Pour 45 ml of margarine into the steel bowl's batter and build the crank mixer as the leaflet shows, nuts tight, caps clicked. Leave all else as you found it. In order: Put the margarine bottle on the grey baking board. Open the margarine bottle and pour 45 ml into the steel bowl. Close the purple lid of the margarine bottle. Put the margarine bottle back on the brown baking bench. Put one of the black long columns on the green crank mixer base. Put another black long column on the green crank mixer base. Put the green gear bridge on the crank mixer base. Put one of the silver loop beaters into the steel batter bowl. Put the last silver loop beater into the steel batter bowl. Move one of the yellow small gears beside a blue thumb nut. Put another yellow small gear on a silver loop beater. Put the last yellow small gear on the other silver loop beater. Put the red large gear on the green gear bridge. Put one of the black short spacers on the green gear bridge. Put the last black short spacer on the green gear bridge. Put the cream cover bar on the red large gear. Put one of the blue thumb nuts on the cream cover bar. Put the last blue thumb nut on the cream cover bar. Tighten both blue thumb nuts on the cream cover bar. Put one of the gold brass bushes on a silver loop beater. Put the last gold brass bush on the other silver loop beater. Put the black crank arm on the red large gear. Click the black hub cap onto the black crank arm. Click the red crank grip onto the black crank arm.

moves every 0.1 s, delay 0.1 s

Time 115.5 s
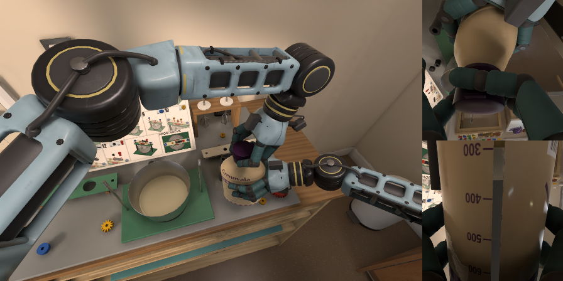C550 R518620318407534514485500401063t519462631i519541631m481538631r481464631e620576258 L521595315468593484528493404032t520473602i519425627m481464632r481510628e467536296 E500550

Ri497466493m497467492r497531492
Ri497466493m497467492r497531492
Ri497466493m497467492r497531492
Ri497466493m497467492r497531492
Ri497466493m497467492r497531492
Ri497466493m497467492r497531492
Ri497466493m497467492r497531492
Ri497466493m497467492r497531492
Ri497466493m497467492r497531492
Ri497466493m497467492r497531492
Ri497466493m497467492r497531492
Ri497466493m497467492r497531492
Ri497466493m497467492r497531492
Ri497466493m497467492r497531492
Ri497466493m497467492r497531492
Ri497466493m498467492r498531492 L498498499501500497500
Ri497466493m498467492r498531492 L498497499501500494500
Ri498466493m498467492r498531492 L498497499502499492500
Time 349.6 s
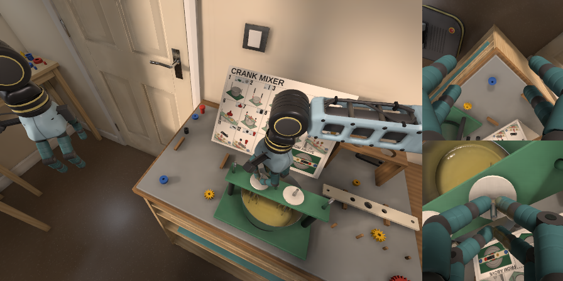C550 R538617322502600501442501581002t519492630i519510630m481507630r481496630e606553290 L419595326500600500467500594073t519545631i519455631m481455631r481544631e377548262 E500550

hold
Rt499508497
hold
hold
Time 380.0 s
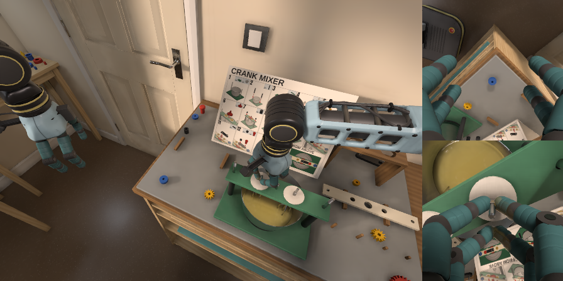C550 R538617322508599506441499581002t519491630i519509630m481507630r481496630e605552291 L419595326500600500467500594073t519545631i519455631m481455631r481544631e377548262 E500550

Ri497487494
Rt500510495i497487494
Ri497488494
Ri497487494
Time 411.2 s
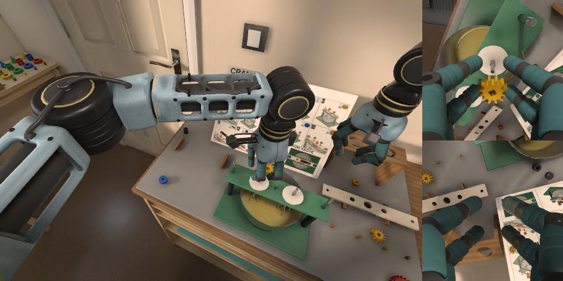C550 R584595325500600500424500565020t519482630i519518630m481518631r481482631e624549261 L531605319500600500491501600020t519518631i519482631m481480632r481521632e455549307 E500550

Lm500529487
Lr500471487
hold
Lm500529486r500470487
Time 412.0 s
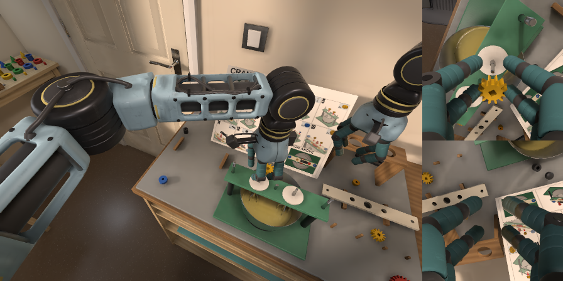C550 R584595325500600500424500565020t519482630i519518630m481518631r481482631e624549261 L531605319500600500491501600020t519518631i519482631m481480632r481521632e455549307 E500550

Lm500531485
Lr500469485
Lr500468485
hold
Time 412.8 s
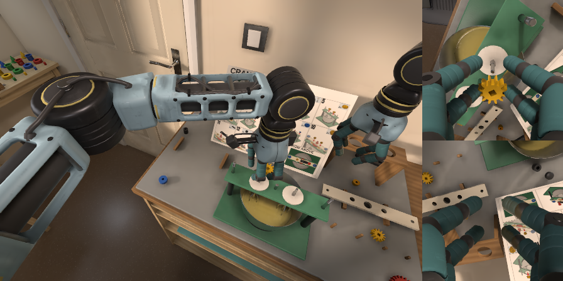C550 R584595325500600500424500565020t519482630i519518630m481518631r481482631e624549261 L531605319500600500491501600020t519518631i519482631m481480632r481520632e455549307 E500550

hold
Lm500533483r500467483
Lr500466483
hold
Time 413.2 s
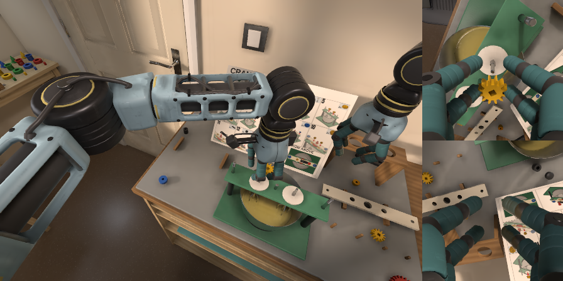C550 R584595325500600500424500565020t519482630i519518630m481518631r481482631e624549261 L531605319500600500491501600020t519518631i519482631m481480631r481520632e455549307 E500550

hold
Lr500466482
Lm500534482r500465482
hold
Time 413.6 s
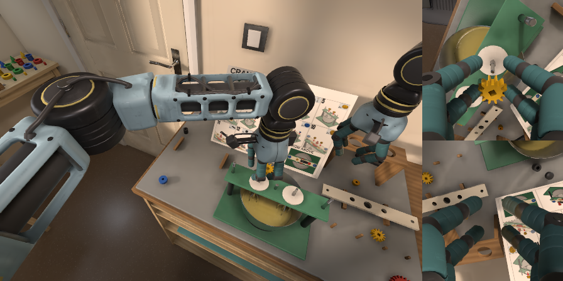C550 R584595325500600500424500565020t519482630i519518630m481518631r481482631e624549261 L531605319500600500491501600020t519518631i519482631m481480632r481520632e455549307 E500550

hold
Lr500465481
Lr500464481
Lm500535481
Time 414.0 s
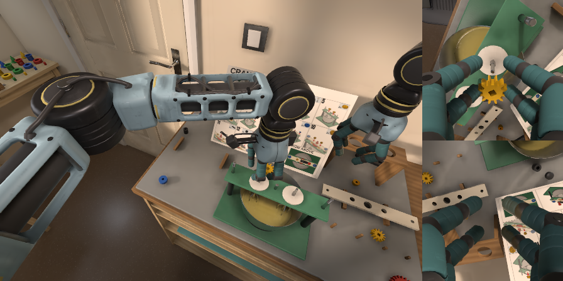C550 R584595325500600500424500565020t519482630i519518630m481518631r481482631e624549261 L531605319500600500491501600020t519518631i519482631m481480631r481520631e455549307 E500550

hold
Lr500464480
hold
Lm500536480r500463480
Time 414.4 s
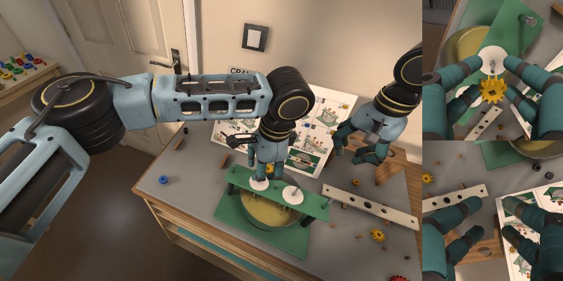C550 R584595325500600500424500565020t519482630i519518630m481518631r481482631e624549261 L531605319500600500491501600020t519518631i519482631m481480631r481520631e455549307 E500550

hold
hold
Lr500463479
hold
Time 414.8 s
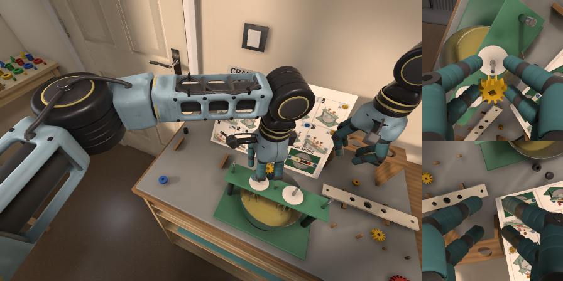C550 R584595325500600500424500565020t519482630i519518630m481518631r481482631e624549261 L531605319500600500491501600020t519518631i519482631m481480631r481520631e455549307 E500550

Lm500537480
Lr500462479
Lm500537479
hold
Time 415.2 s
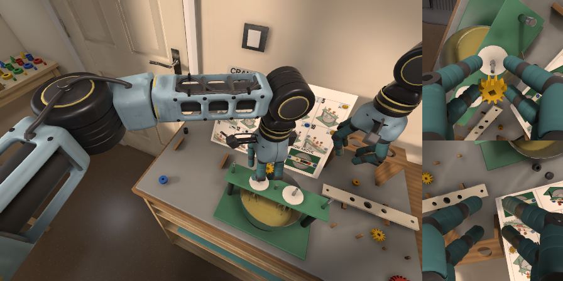C550 R584595325500600500424500565020t519482630i519518630m481518631r481482631e624549261 L531605319500600500491501600020t519518631i519482631m481480632r481520631e455549307 E500550

hold
hold
Lm500538479
hold
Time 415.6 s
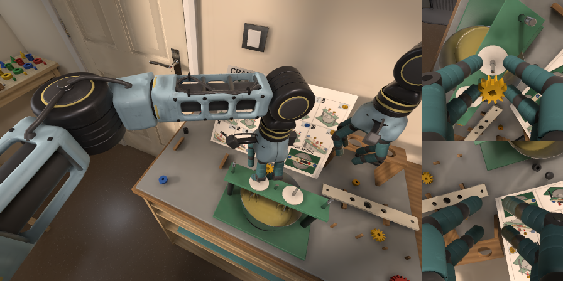C550 R584595325500600500424500565020t519482630i519518630m481518631r481482631e624549261 L531605319500600500491501600020t519518631i519482631m481480632r481520631e455549307 E500550

hold
hold
hold
L498501499
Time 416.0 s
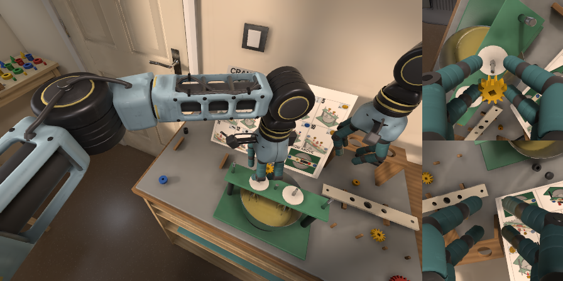C550 R584595325500600500424500565020t519482630i519518630m481518631r481482631e624549261 L531605319500600500491501600020t519518631i519482631m481480632r481520631e455549307 E500550

L496503499500501499500
L495504499e498500501
L495505499e498501501
L496505499499501499500e498501500
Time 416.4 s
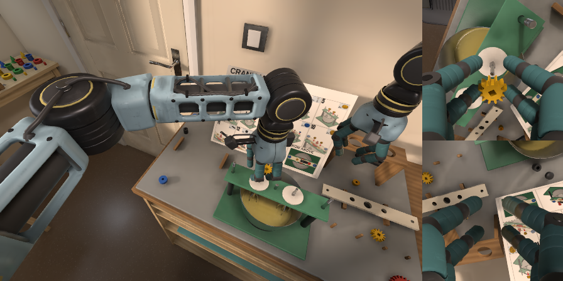C550 R584595325500600500424500565020t519482630i519518630m481518631r481482631e624549261 L530606319501600499492501600020t519518631i519482631m481480632r481520631e454549307 E500550

Re500499500 L496505499
L496505499e498504501
L496503499500501499500e498503500
Re500500500 L497506498
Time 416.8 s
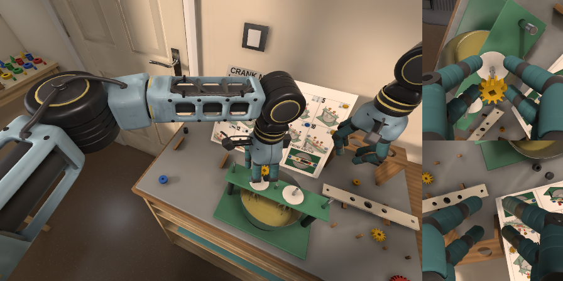C550 R584595325500600500424500565020t519482630i519518630m481518631r481482631e624548260 L529608319502600498493502600020t519518631i519482631m481480632r481520631e453550307 E500550

L498506498
L499505499
L499506499
L498505499
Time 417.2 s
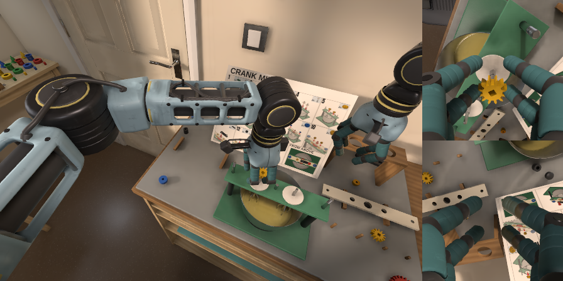C550 R584595325500600500424500565020t519482630i519518630m481518631r481482631e624549260 L529610319502600498494502600020t519518631i519482631m481480632r481520631e452551307 E500550

L498505499
L499505499
L499506499
L499506498
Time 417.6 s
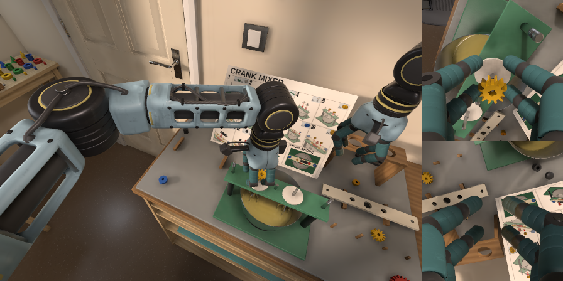C550 R584595325500600500424500565020t519482630i519518630m481518631r481482631e624549260 L529612319502600499494502600020t519518631i519482631m481480632r481520631e452552307 E500550

L499506498
L499505498
L499505499
L499505499
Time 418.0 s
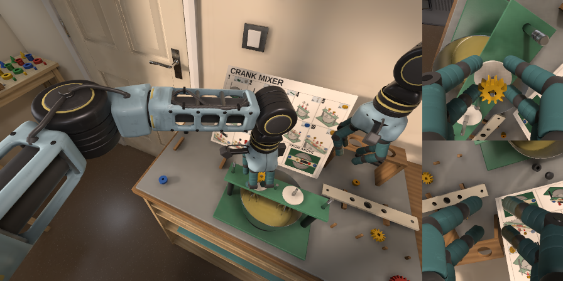C550 R584595325500600500424500565020t519482630i519518630m481518631r481482631e624549260 L529615319502600498494502600020t519518631i519482631m481480632r481520631e452553307 E500550

L499506499
L499506499
L499506499
L499506499
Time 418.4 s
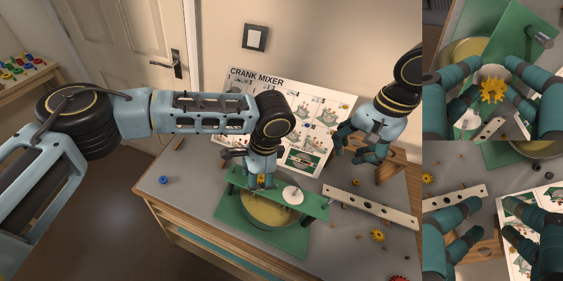C550 R584595325500600500424500565020t519482630i519518630m481518631r481482631e624549260 L529617319502600499494502600020t519518631i519482631m481480632r481520631e453554307 E500550

L499505499
L499504499
L499499499
hold
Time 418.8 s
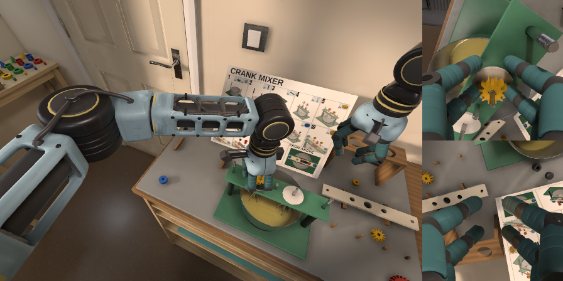C550 R584595325500600500424500565020t519482630i519518630m481518631r481482631e624549261 L529618319502600499494501600020t519518631i519482631m481480632r481520631e453555307 E500550

L499499499
hold
hold
hold
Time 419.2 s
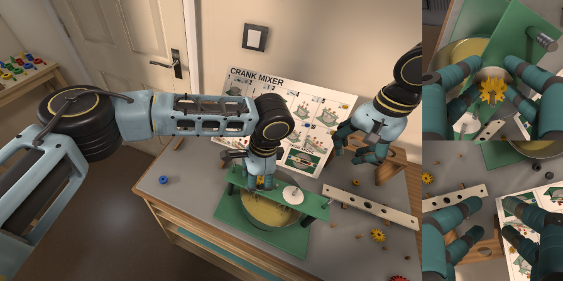C550 R584595325500600500424500565020t519482630i519518630m481518631r481482631e624549260 L529618319502600499494502600020t519518631i519482631m481480632r481520631e453555307 E500550

hold
hold
hold
hold
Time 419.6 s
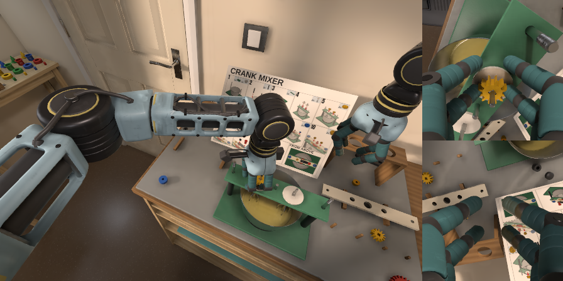C550 R584595325500600500424500565020t519482630i519518630m481518631r481482631e624549260 L529618319502600499494502600020t519518631i519482631m481480632r481520631e453555307 E500550

hold
hold
hold
hold
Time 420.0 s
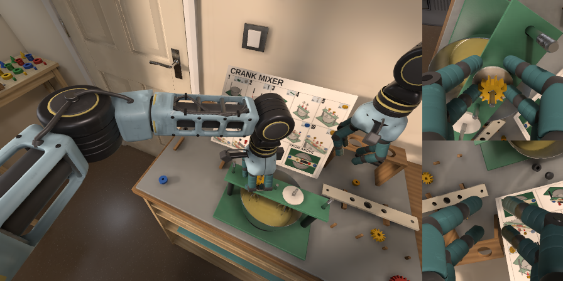C550 R584595325500600500424500565020t519482630i519518630m481518631r481482631e624549260 L529618319502600499494502600020t519518631i519482631m481480632r481520631e453555307 E500550

hold
hold
hold
hold
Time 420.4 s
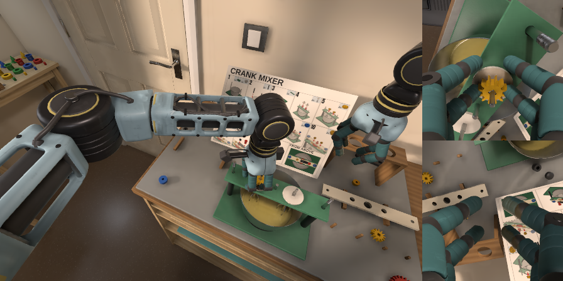C550 R584595325500600500424500565020t519482630i519518630m481518631r481482631e624549260 L529618319502600499494502600020t519518631i519482631m481480632r481520631e453555307 E500550

hold
hold
hold
hold
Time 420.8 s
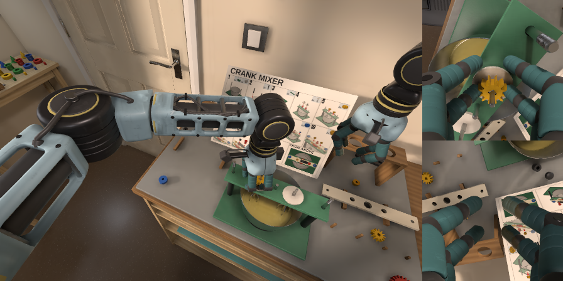C550 R584595325500600500424500565020t519482630i519518630m481518631r481482631e624549260 L529618319502600499494502600020t519518631i519482631m481480632r481520631e453555307 E500550

hold
L499500499500499500500
L499501499500496500500
L498502498500495500500
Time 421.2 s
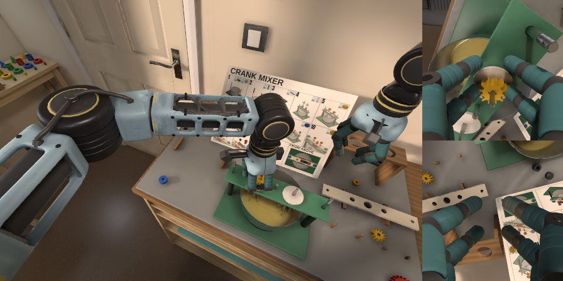C550 R584595325500600500424500565020t519482630i519518630m481518631r481482631e624549260 L529618319502600499492502600020t519518631i519482631m481480632r481520631e453555307 E500550

L498503498500495500500
L498503498500499500500
L498502499500505500500
L499502500500509501500
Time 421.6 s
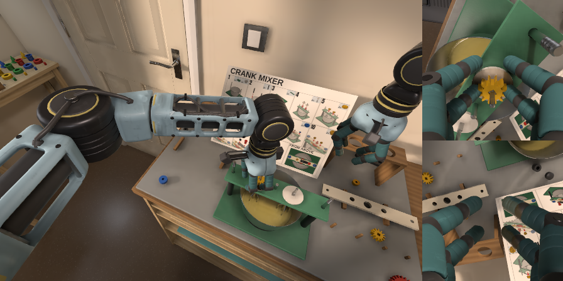C550 R584595325500600500424500565020t519482630i519518630m481518631r481482631e624549261 L529618319502600499490501600020t519518631i519482631m481480632r481520631e452555307 E500550

L499502500499511501500
L499501500
L499502500500502500500
L499502499500497500500
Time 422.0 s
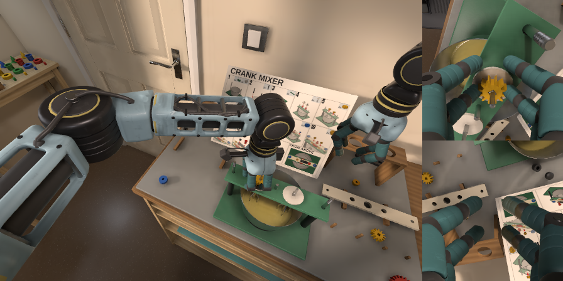C550 R584595325500600500424500565020t519482630i519518630m481518631r481482631e624549261 L529618319502600498499502600020t519518631i519482631m481480632r481520631e453555307 E500550

L498502498500495500500
L498501498500496500500
hold
hold
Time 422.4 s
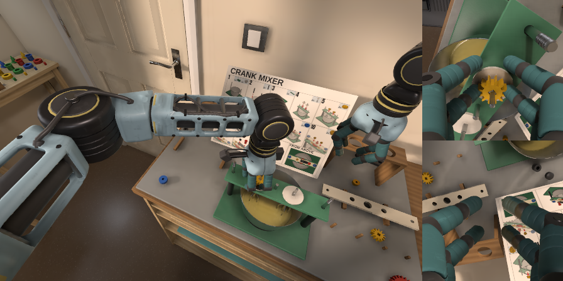C550 R584595325500600500424500565020t519482630i519518630m481518631r481482631e624549261 L529618319502600499495501600020t519518631i519482631m481480632r481520631e453555307 E500550

hold
hold
hold
hold
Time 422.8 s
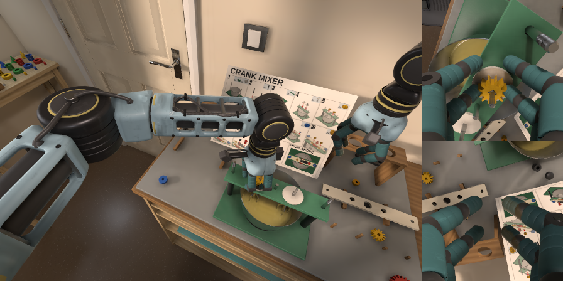C550 R584595325500600500424500565020t519482630i519518630m481518631r481482631e624549261 L529618319502600499494501600020t519518631i519482631m481480632r481520631e452555307 E500550

hold
hold
hold
hold
